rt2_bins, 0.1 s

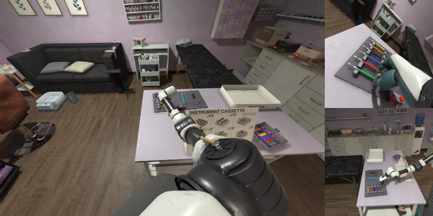R 571 -534 65, 0 0 -100, 83 -56 0, 6, tips 15 31 124, 16 62 125, 6 43 74, -10 40 66, -21 39 60. Base. Head -40 45. Camera 55 -58 712, 54 -45 -71, -64 -77 0

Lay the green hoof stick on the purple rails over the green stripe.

0 128 128 126 128 128 127 239 128 128 128 128 128 128 128 128 128 128 128 128 128 128 128 128 128 128 128 128
